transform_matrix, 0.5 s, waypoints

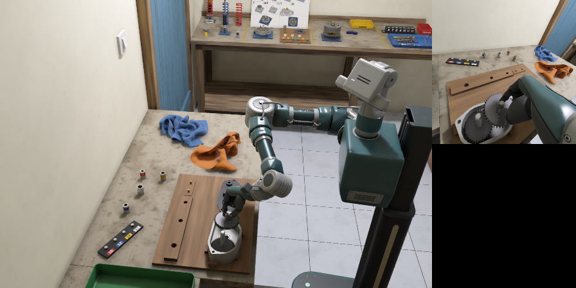R 453 184 133, 33 29 -90, 73 -68 4, 0, tips 16 35 124, 17 57 126, 7 45 62, -10 43 56, -22 42 51. Base. Camera 273 1161 1128, 18 -79 -58, -98 -21 -1
matrix: 0.603 0.728 0.326 0.453 0.670 -0.684 0.288 0.184 0.433 0.045 -0.900 0.133; gripper: 0.000; thumb: 0.016 0.035 0.124; index: 0.017 0.057 0.126; middle: 0.007 0.045 0.062; ring: -0.010 0.043 0.056; little: -0.022 0.042 0.051
base: 0.000 0.000 0.000

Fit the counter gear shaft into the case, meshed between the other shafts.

matrix: 0.603 0.728 0.327 0.452 0.670 -0.684 0.288 0.185 0.433 0.045 -0.900 0.100; thumb: 0.019 0.051 0.119; index: 0.019 0.041 0.119; ring: -0.010 0.044 0.055
